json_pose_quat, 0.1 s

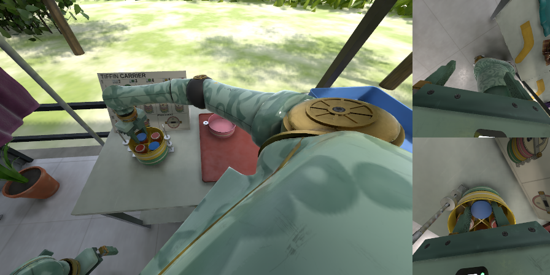R 589 -164 899, 1 0 -100, 30 -95 0, 45. L 342 218 769, 0 0 -100, 0 -100 0, 110. Base. Head -50 52. Camera 108 -57 1385, 40 -47 -78, -76 -65 0
{"right": {"position": [0.589, -0.164, 0.899], "rotation": [0.001, 0.988, 0.152, 0.004], "gripper": 0.045}, "left": {"position": [0.342, 0.218, 0.769], "rotation": [0.000, -1.000, 0.000, 0.000], "gripper": 0.110}, "base": [0.000, 0.000, 0.000], "head": [-0.866, 0.899]}

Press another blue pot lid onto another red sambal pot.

{"right": {"position": [0.588, -0.164, 0.898], "rotation": [0.001, 0.988, 0.152, 0.003], "gripper": 0.060}, "left": {"position": [0.343, 0.218, 0.769]}}
